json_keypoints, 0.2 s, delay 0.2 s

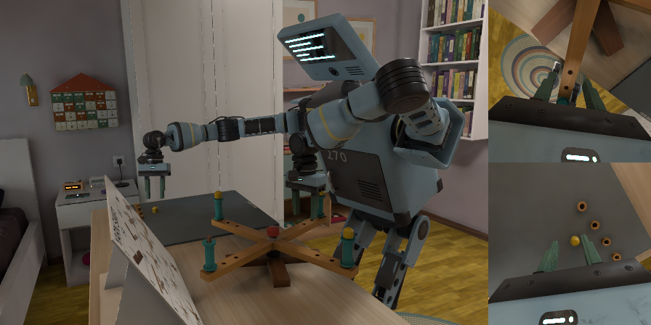R 655 -438 76, 13 19 -97, 80 -60 -1, 42. L 383 83 100, 0 0 -100, 21 -98 0, 52. Base. Camera 1079 838 482, -53 -82 -22, -84 55 -3
{"right": {"points": [639.0, -460.4, 193.1, 630.1, -419.0, 76.6, 679.9, -456.3, 76.2]}, "left": {"points": [383.0, 82.7, 220.1, 390.1, 48.1, 100.0, 375.2, 118.2, 100.3]}, "base": [0.0, 0.0, 0.000]}

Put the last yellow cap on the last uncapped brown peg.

{"right": {"points": [640.3, -466.5, 182.0, 632.4, -424.9, 65.5, 682.0, -462.3, 65.3]}, "left": {"points": [383.1, 83.2, 220.2, 390.1, 48.6, 100.1, 375.3, 118.6, 100.3]}, "base": [0.0, -0.1, 0.000]}
